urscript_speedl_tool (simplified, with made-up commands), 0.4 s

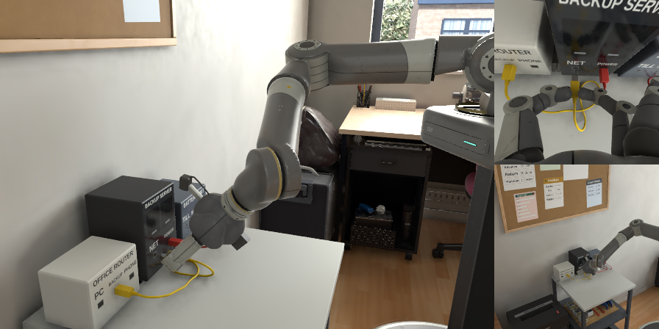R -135 414 719, -64 71 29, 36 -5 93, 9, tips 0 -20 157, 30 126 156, 0 12 160, -30 123 158. Base. Camera 468, 0 30 95, 100 -1 0

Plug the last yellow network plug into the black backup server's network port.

speedl(in_tool([0.012, 0.000, 0.034, -0.04, 0.00, 0.03]), a=5)
rq_move(255)
set_thumb([0.000, 0.000, 0.000])
set_index([0.000, 0.000, 0.000])
set_middle([0.000, 0.000, 0.000])
set_ring([0.000, 0.000, 0.000])
set_base([0.000, 0.000, 0.000])
